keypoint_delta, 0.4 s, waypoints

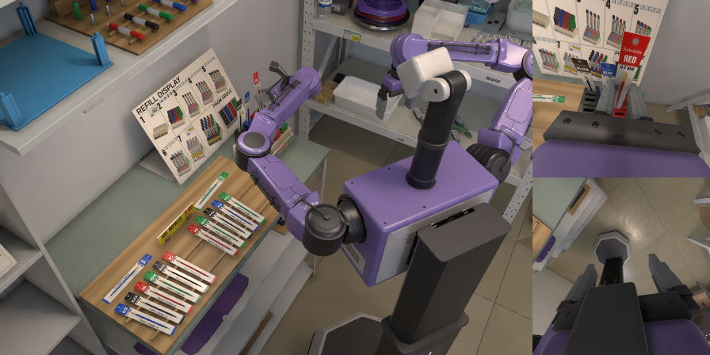R 373 969 1179, 0 100 0, 90 0 43, 94. L -30 1035 1335, -68 57 45, 56 1 83, 24. Base. Camera 1265, -1 73 68, 100 1 0

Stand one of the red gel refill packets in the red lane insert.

R500500500 L492518527479463504489463519 B500500500
